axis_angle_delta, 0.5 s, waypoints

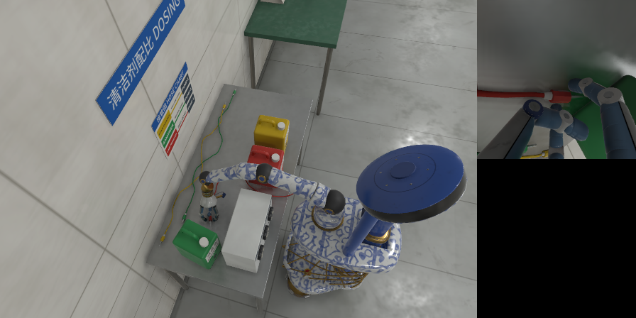R 661 123 814, -13 48 -87, -21 84 50, 39, tips 0 28 102, 24 13 149, -23 13 149. Base. Camera 177 722 2559, 22 -48 -85, -95 -29 -8

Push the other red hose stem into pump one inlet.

position: 0.2 -0.2 0.3; rotation: 0.00 0.00 1.00 7.5; gripper: 3.8; thumb: 0.0 0.0 0.0; index: 0.0 0.0 -0.1; middle: 0.0 0.1 -0.1
base: 0.0 0.0 0.0
